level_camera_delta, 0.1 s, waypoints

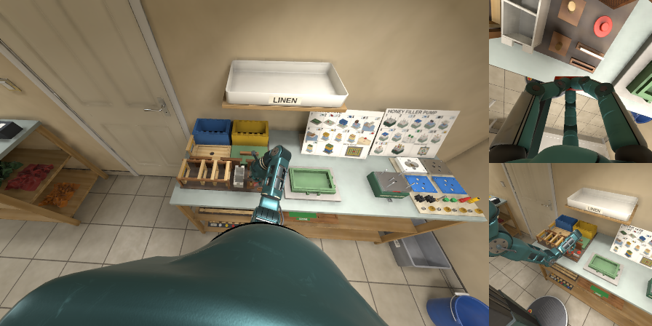R 75 743 410, 0 100 1, 98 0 -18, 3, tips 0 -8 152, 7 4 152, -11 7 153. Base. Head 16 55. Camera 1723, 0 82 57, 100 0 0

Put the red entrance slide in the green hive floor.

R499499499500499500497t500506497i492497496m512494494
